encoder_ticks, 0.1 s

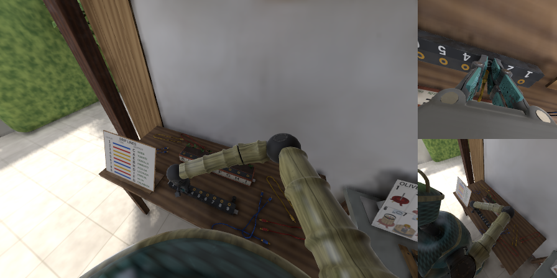R joints 85 -12 63 98 -112 -71 119, 480 336 59, 22 1 -97, 1 100 1, 12. Torso joints 802. Base. Head 23 42. Camera 128 33 858, 69 29 -67, 39 -92 0
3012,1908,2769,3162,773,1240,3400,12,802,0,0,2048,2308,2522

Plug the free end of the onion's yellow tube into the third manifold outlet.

3013,1909,2771,3161,776,1240,3397,0,802,0,0,2048,2308,2522
